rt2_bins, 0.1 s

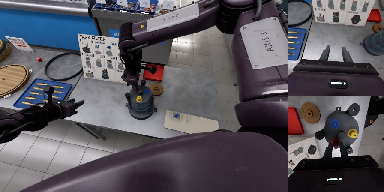R 491 -84 203, 0 0 -100, -91 42 0, 23. L 496 217 187, 63 -34 -70, -47 -88 1, 40. Base. Head -17 58. Camera 122 -18 714, 50 -15 -85, -29 -96 0

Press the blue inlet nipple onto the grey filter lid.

0 128 128 131 128 128 128 201 128 128 128 128 128 128 162 128 128 128 128 128
